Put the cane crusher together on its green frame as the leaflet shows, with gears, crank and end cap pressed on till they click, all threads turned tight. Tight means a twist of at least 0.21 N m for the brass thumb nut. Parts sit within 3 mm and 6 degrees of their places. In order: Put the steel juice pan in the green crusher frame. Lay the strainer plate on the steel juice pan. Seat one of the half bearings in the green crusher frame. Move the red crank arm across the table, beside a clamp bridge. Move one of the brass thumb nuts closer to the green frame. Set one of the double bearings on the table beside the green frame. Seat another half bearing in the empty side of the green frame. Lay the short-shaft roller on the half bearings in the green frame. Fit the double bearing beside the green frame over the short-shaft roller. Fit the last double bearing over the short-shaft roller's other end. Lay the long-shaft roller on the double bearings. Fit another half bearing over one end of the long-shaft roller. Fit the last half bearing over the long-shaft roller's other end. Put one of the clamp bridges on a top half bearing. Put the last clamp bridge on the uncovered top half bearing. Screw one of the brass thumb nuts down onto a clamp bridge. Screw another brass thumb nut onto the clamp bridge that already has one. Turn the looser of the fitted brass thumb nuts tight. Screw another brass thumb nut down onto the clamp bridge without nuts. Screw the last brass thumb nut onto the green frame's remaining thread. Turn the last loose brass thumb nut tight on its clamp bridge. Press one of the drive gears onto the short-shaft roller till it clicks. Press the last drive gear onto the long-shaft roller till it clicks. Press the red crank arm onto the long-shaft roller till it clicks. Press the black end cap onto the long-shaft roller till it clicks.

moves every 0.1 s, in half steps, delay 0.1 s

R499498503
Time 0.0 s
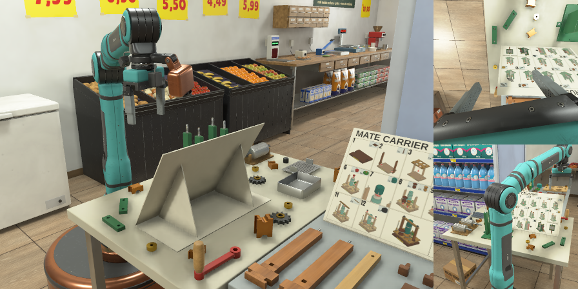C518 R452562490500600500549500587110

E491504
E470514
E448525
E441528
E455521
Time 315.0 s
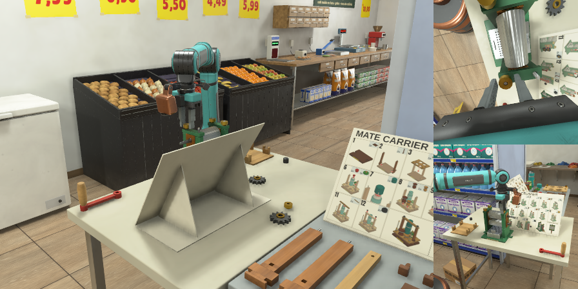C518 R471594583500600500575500434036

R501496502500346500500
R501496504500346500500
R502498504500348500500
R501498504500348500500
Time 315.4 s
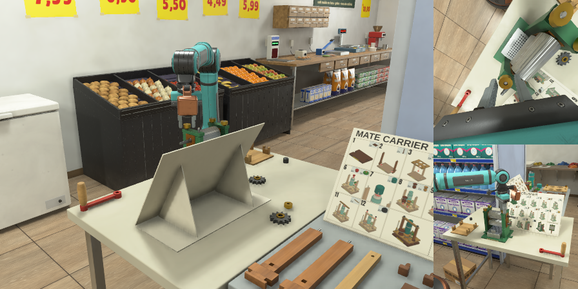C518 R471594583499600500598500521036

R501498503500346500500
R500496503500346500500
R500496503501350499500
R501496502502376499500
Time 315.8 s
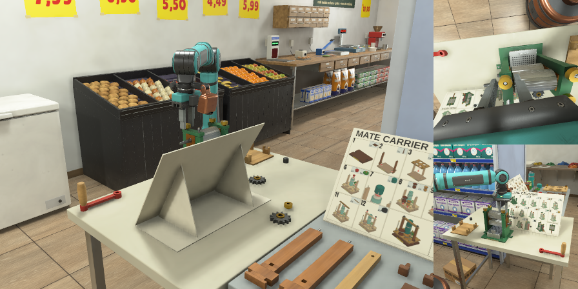C518 R471595584499600500551501586036

R501498502502408499500
R500498502500446500500
R500498504500470500500
hold
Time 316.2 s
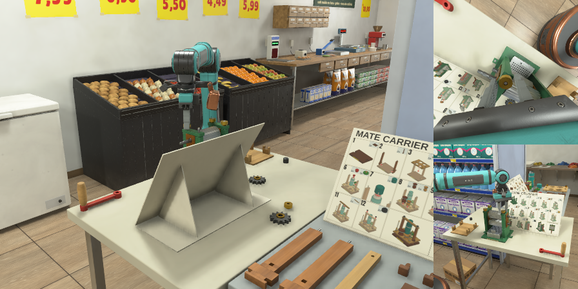C518 R471595583500600500496500600036

R502496502
R502496502
R502496502500500500464
hold
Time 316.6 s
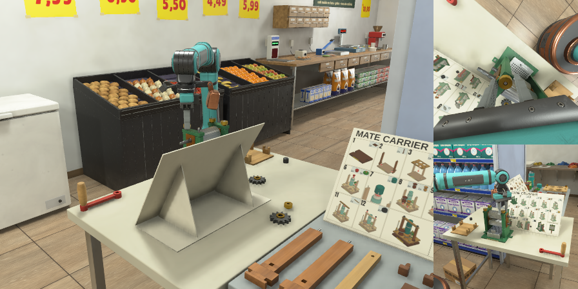C518 R471594583500600500490500599036

hold
hold
hold
hold
R502498504500546500500
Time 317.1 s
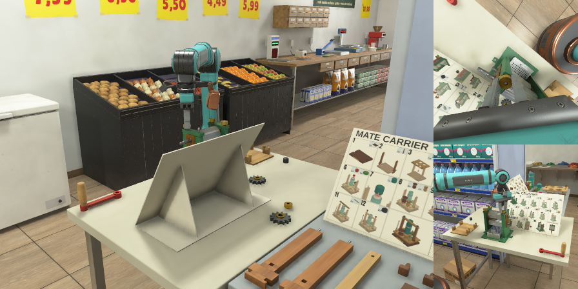C518 R471594583500600500490500599025

R502498504500592500500
R500498504498632500500
R500498504498648500500
R501498504498654501500
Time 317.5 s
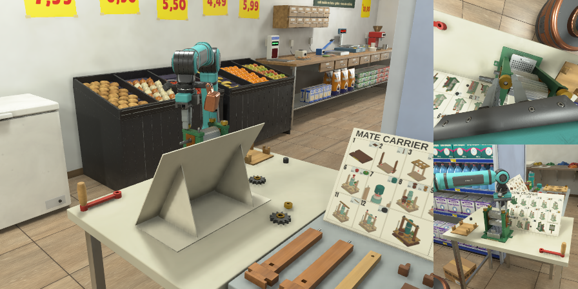C518 R471594583500600500535500594025

R502498504498654501500
R501498504498654501500
R502498504499654502500
R501498503499656502500
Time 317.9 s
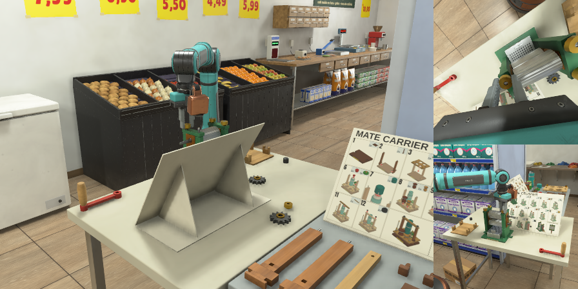C518 R471595583500600500592500538025

R501498504500656500500
R502498504500656500500
R501498504498656500500
R501498504500654500500
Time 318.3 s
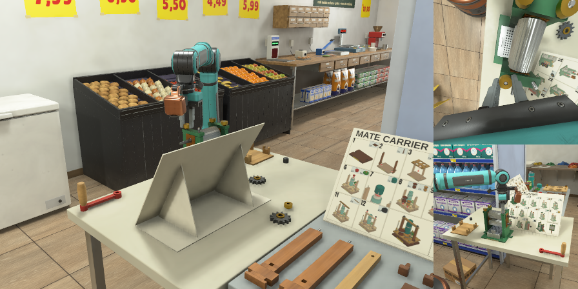C518 R471595583500600500591500458025

R502498503500654500500
R501498504500654500500
R502498504500654500500
R501498503500656500500
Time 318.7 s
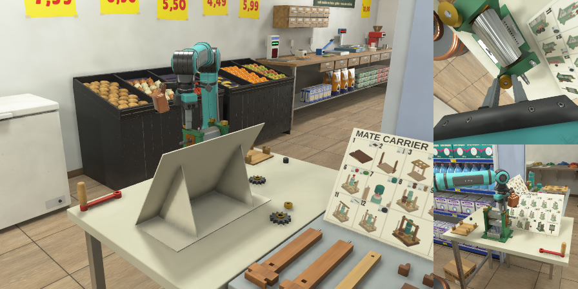C518 R471595583500600500530500405025

R501498504500656500500
R502498504500654500500
R501498504500654500500
R502498504500654500500
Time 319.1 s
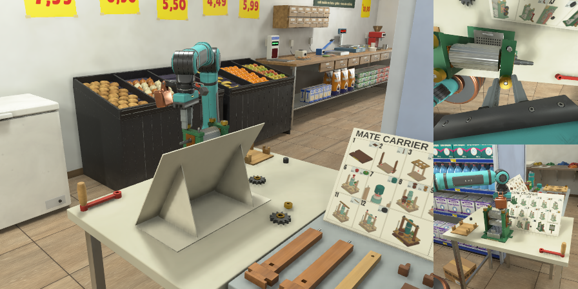C518 R471595583500600500459500409025

R502498503500650500500
R502498504500624500500
R501498503500592500500
R501498503500556500500
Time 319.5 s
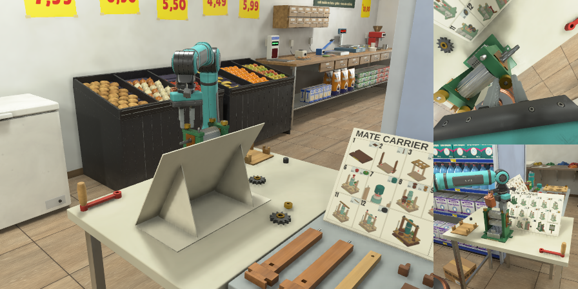C518 R471595583500600500404500472025

R501498502500530500511
hold
hold
hold
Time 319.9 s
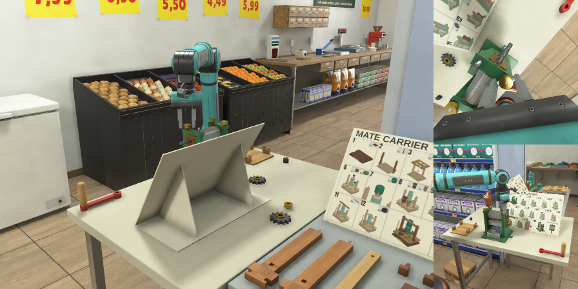C518 R471595583500600500400500490036

hold
hold
R500496504500454500500
R500496504500408500500
R501496504500368500500
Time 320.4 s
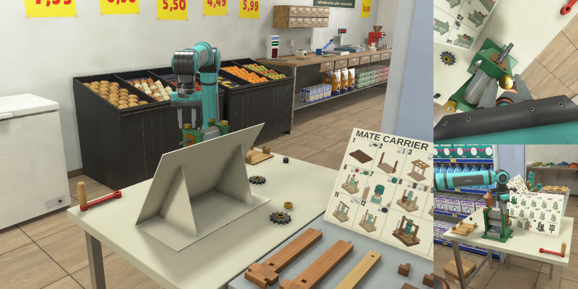C518 R471595583500600500402500481036

R501496502500352500500
R501496503500348500500
R500498503500346500500
R500498503500346500500
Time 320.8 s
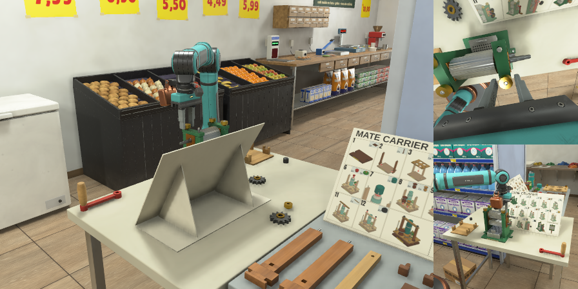C518 R471595583500600500443500418036

R502498504498346501500
R501496504498346501500
R502496504498346500500
R502496502500346500500
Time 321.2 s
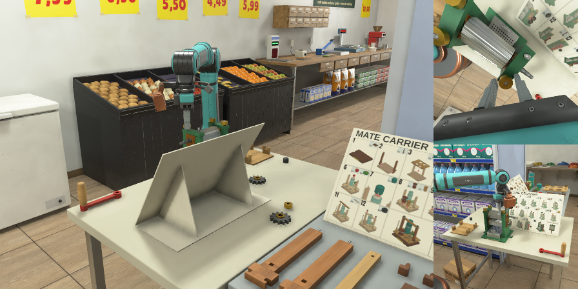C518 R471595584500600500522500403036

R501498503500346500500
R501498503500346500500
R500496503500348500500
R500496503500348500500
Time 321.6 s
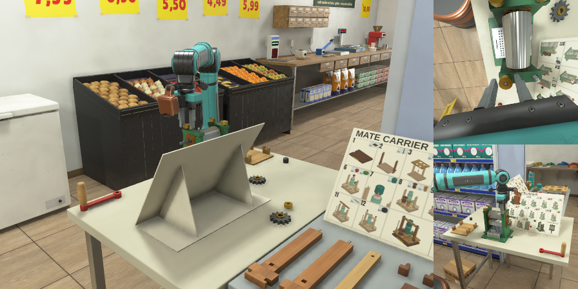C518 R471595584500600501587500451036

R501496502500346500500
R500498502500346500500
R502498502500346500500
R501498504500346500500
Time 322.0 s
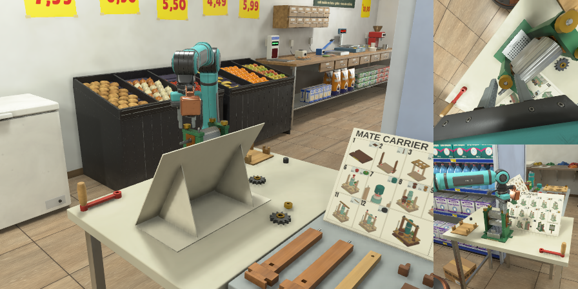C518 R471595583499600500595500530036

R501496503500346500500
R500496503500346500500
R500496503500352500500
R501498502502376499500
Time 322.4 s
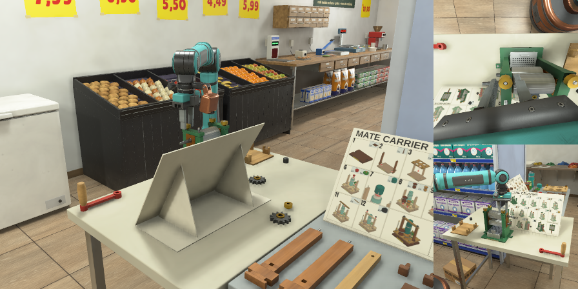C518 R471595583499600500551500586036

R501498504502408499500
R500498502500444500500
R500496502500470500500
hold
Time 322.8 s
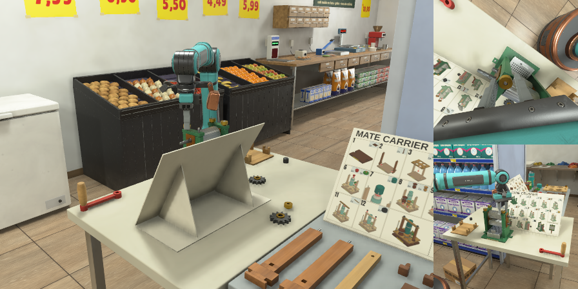C518 R471595583500600500494500600036

hold
R502498504
R502498504500500500464
hold
